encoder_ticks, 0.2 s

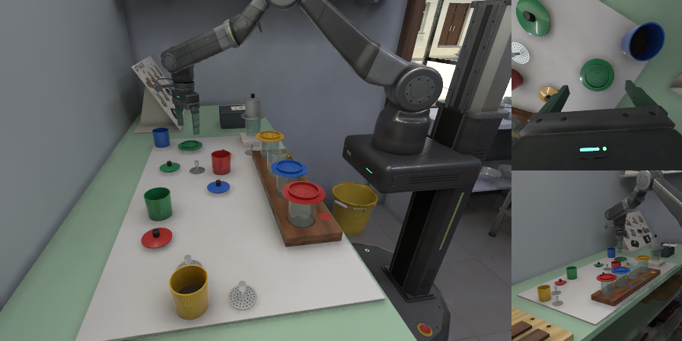R joints 17 64 48 0 68 -47, 696 -257 90, 0 0 -100, 50 -87 0, 107. Torso joints 481. Base. Camera 620 716 409, -15 -87 -46, -99 16 1
2236,2775,2593,2049,2820,1517,107,481,0,0,2048

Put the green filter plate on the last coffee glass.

2237,2778,2593,2049,2818,1516,107,481,0,0,2048
